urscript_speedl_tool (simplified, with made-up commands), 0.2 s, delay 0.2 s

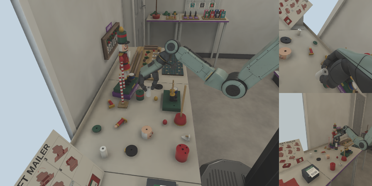R 32 579 809, -1 100 2, -100 -1 -8, 19, tips 20 35 148, 31 74 150, 7 73 149, -14 52 67. Base. Camera 739, -2 61 80, 100 3 0

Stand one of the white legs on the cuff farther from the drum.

speedl(in_tool([-0.087, -0.184, -0.097, 0.00, 0.02, 0.70]), a=5)
rq_move(246)
set_thumb([0.000, 0.000, 0.000])
set_index([0.000, 0.000, 0.000])
set_middle([0.000, 0.000, 0.000])
set_ring([0.000, 0.000, 0.000])
set_base([0.000, 0.000, 0.00])
